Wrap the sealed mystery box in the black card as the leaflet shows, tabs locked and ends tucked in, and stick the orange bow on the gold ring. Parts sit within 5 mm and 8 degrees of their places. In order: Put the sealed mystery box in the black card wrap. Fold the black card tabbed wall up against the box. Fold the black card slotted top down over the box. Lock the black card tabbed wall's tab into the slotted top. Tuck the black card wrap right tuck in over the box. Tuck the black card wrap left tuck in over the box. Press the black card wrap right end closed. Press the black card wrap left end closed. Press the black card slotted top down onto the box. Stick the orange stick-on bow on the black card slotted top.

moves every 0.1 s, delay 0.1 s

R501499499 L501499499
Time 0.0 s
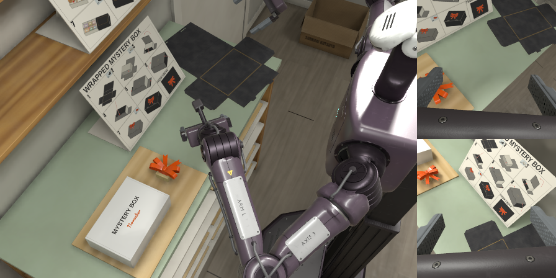C555 R530717521422560482458471586110e647714543 L498743435487566574595488528110e531724318

B504502496
B513506486
B525512474
R496501499 L496502499 B534516464
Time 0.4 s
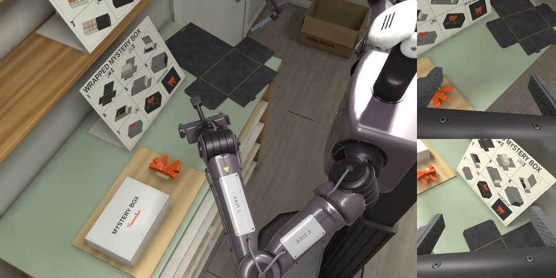C555 R530717523421559484461471587110e647713543 L496743438488566574596488525110e526724320

B540518459
B541519458
B536517462
B528513470
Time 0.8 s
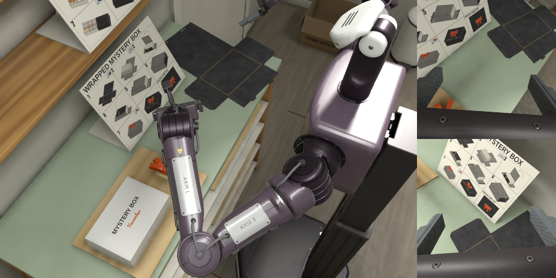C555 R523718532420560493470471591110e644713538 L480744451497566575598487515110e497724331

B516507482
hold
hold
hold
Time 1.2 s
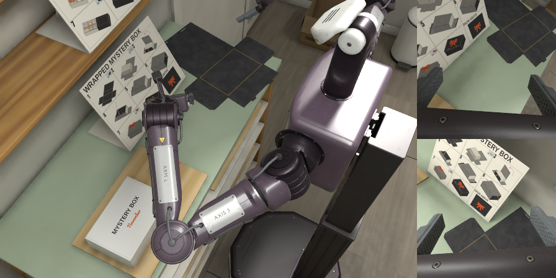C555 R523717536420560498476471593110e643715535 L475743458502566575599488509110e484723337

hold
hold
hold
hold
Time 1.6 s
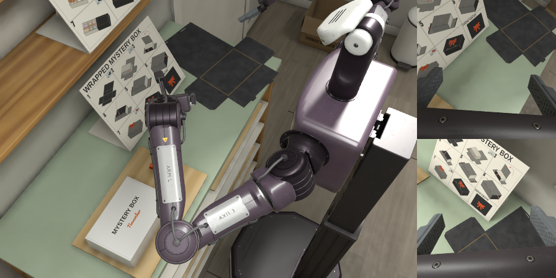C555 R523718536420560498476471593110e643713535 L475743458501566575599488509110e484724338

hold
hold
hold
R506504487489501508460 L497499490498500501460
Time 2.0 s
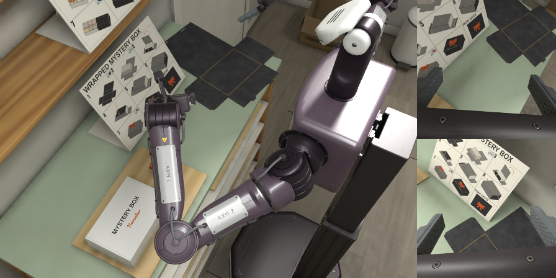C555 R524717536420560498476471593110e643714535 L475743458501566575599488509110e484724338

R510508475478502515460 L493498480497501503460
R510506467470502518460 L491496473496501505460
R504502460465500516500 L489496467494500505500
R492495455463496510500 L485496460493500505460
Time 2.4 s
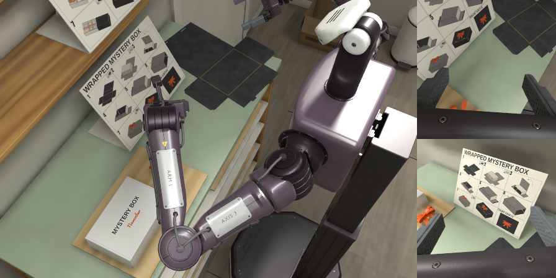C555 R527720525409537482482502598109e643740527 L472742449498570571599493509087e486721333

R482488451462492505460 L482497455493500505460
R478484449463490500460 L481497453494499505460
R479481449465488496460 L482496452494498504460
R482478449469487493460 L486496453495498503463
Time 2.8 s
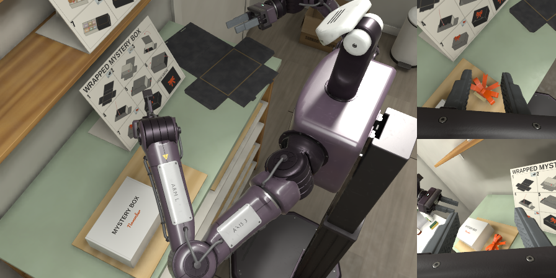C555 R518715504411515457470553579070e638753522 L463741430492576564599502510030e493715323

R485476449474488491460 L488495454496498503500
R490477450480489488460 L490495454496497502500
R492478452486490486460 L491495455497496501500
R493482458493492485466 L492496458497496501500
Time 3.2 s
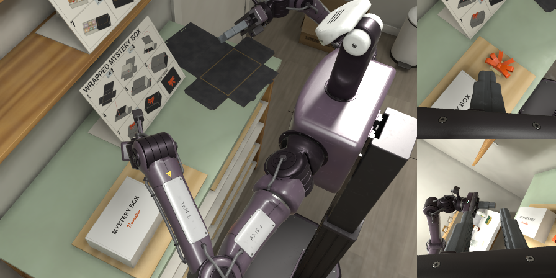C555 R512705481423508437470583548027e625749530 L458739409487580559599506514000e505709312

R494487465498494484500e450475518 L494496461498496500500
R495490468500495484500e443478511 L495496463498496500500
R490494464501495483500e437473506 L495497461499495500500
R483498459502496482500e432467499 L496499458500494499500e529491489
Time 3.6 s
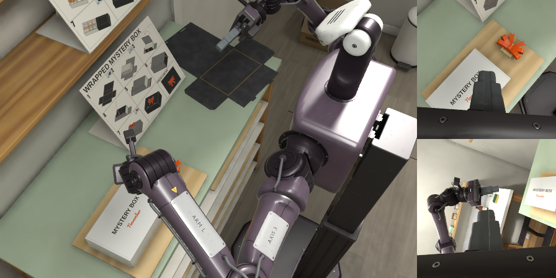C555 R509700467431521430485589542000e603739538 L454737394483581556598507519000e517703305

R478503456504498482500e434463492 L496501458502493499500e530492491
R474508456505500483500e445457489 L496502461504492499500
R470513459505502485500e454461485 L496505466505492499500
R469517463505504488500e456471478 L496508471506492499500
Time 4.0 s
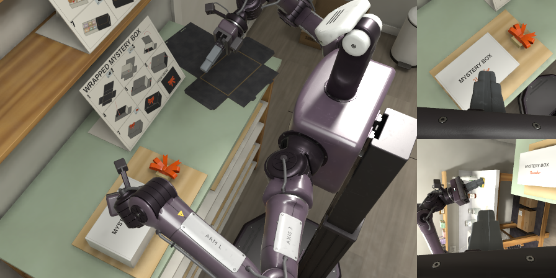C555 R497702445444544430511588546000e575722536 L451738374478579557595504531000e532698300

R468521466506505491500e462471477 L494510476507492499500
R467524468507506493500e466474475 L493513480507492499500
R467528471508507494500e467479470 L491515482507491499500
R468532473511507495500 L488517484507490499500
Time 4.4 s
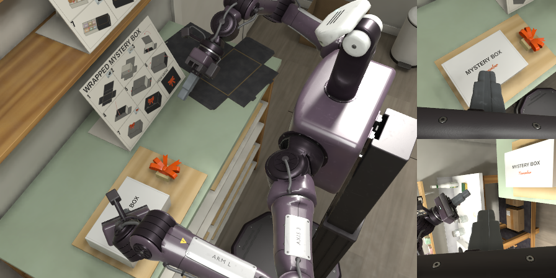C555 R482712429447558439527580553000e558709526 L448744363472574562590498543000e541698299

R470536477514507497500 L485519486507490498500
R471539480516507499500 L482521489507490497500
R473543485518507501500 L479522492507489496500
R476547491520507503500 L477522494506489495500
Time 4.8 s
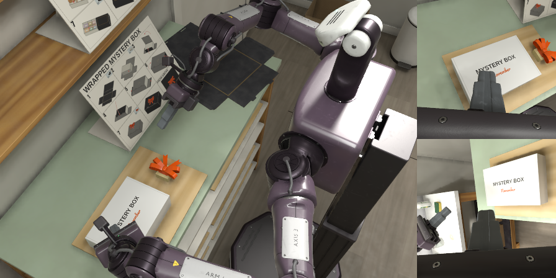C555 R469727420445571456536567565000e544701510 L441752358466569564584491554000e541700298

R479549497520505505500 L475522496504489494500
R481550502520502506500 L474521498502489493500
R484550509520498507500 L474518499500490493500
R487549515519494507500 L475516498498491492500
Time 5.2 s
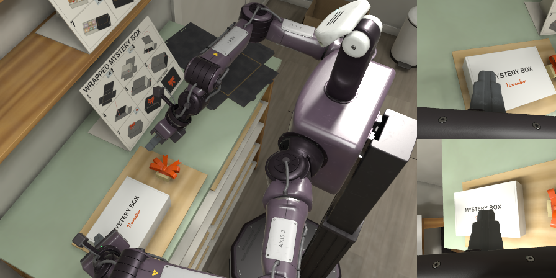C555 R459749417439577483538547580000e537699494 L429762355462568563572479566000e532703300

R491541517515492506500e497517498 L480512498498493493500
R495530515511492504500 L486507498498495495500
R500517510507494502500 L493503499498497497500
R502505504
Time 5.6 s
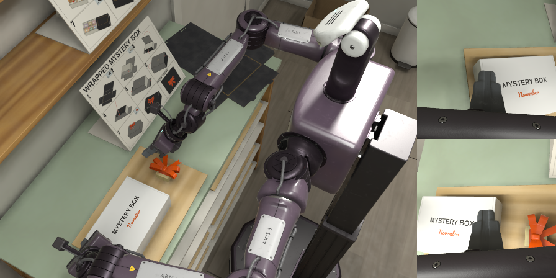C555 R453768424434575495524528593000e536705493 L418769354463574557561473574000e521705303

hold
hold
hold
R501500501
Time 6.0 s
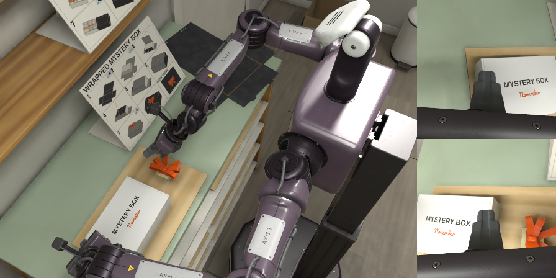C555 R454769424433574495523527594000e536705493 L419769354463574556561473575000e520706303

L502498501
R503499502
L503498501
hold
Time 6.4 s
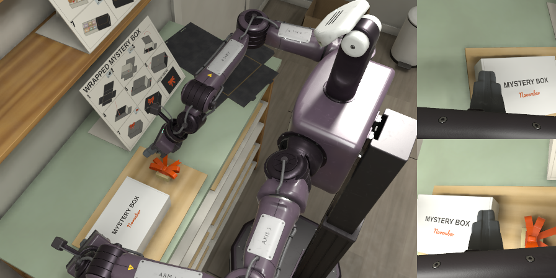C555 R454769425433574495523527594000e536705494 L418769354463574556561473575000e520706303

hold
hold
R501500500
R501505500e499506497 L501504501e496508502
R502512501e499513498 L502511500e497516501
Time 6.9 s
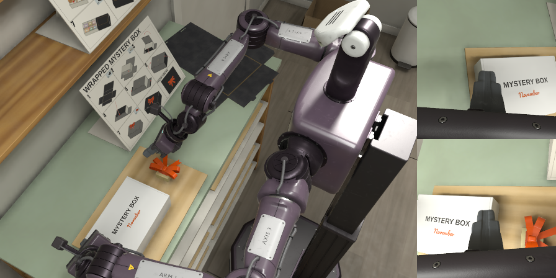C555 R454769425433574495523527594000e536705493 L419769354463574556561473575000e520706303

R502518501e499519498 L502518500e497521501
R502523501e499523498 L501523500e496522502
R502526500e499525497 L501526501e496523502
R501523500e499524497 L502523501e497523501
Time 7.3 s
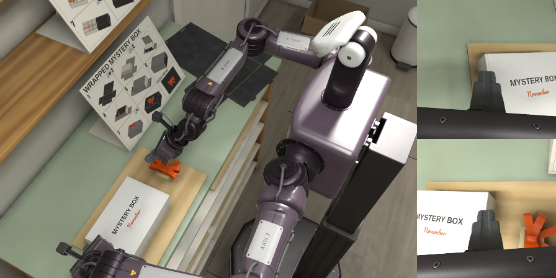C555 R454779425433574495523527594000e536713494 L419779354463574556561473575000e520713303

R501521500e499523498 L502520501e497523501
R502517501e499519498 L502516500e497520501
R502517501e499518498 L502516500e497518502
R502518501e499520498 L503519500e497520501
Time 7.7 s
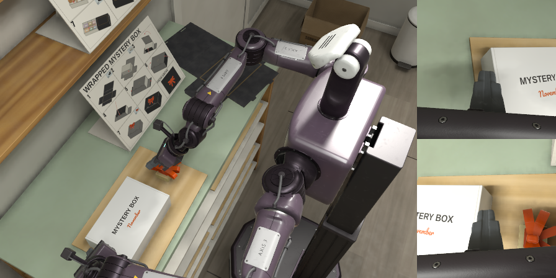C555 R454787425433574495523527594000e536722493 L418787354463574556561473575000e520723303

R502517500e499519497 L501517501e496520502
R502512500e499517497 L501512501e497520501
R502506500e499511498 L502506500e498515501
Le497506502
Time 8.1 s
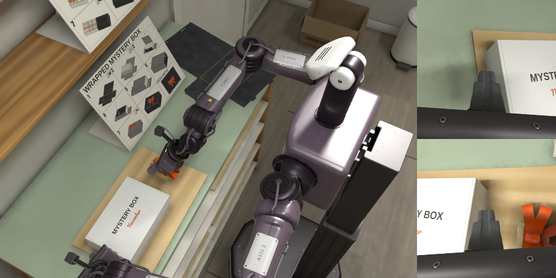C555 R454795425433574495523527594000e536730493 L419795354463574556561473575000e520731303

hold
hold
hold
R502509496499500499500 L505509503500500499500
